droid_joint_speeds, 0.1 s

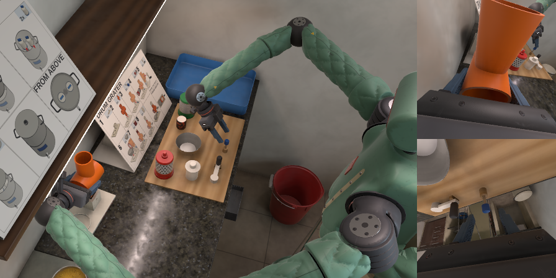R joints 90 44 -107 104 -61 94 -123, 629 -194 101, -64 0 -77, 0 -100 0, 54. L joints 61 44 -55 69 128 -72 -77, 950 282 173, 6 -91 -42, -100 -7 0, 78. Torso joints 640. Camera 356 923 1389, 19 -63 -76, -91 -40 10

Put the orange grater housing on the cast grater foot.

[-0.01, 0.00, -0.01, -0.01, -0.01, -0.01, -0.01, 0.51, 0.03, 0.02, -0.14, -0.03, 0.10, 0.06, -0.10, 0.43, 0.012]
